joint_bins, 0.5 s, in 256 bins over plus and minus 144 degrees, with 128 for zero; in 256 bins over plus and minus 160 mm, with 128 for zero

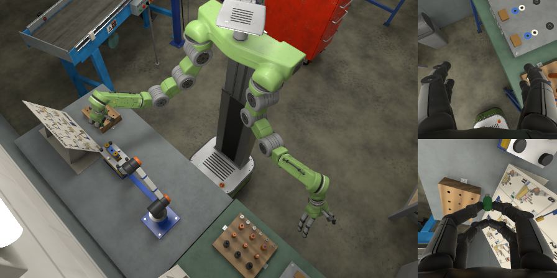R joints 20 30 20 72 114 135 83, 597 -455 207, 13 -32 -94, 94 35 1, 12, tips 19 -13 146, 18 15 146, -18 7 144, -18 -4 144. L joints 70 -6 72 56 37 -113 122, 269 718 261, 17 47 -87, 91 -42 -5, 126, tips 18 74 147, 18 -74 147, -18 -74 147, -18 74 147. Torso joints 760. Base. Camera 845 541 1505, -39 -32 -86, -68 73 4

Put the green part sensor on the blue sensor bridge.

116 132 131 123 118 137 131 0 128 128 128 128 128 128 128 128 128 128 128 128 128 128 128 128 128 128 128 255 128 128 128 128 128 128 128 128 128 128 128 128 128 128 128 128
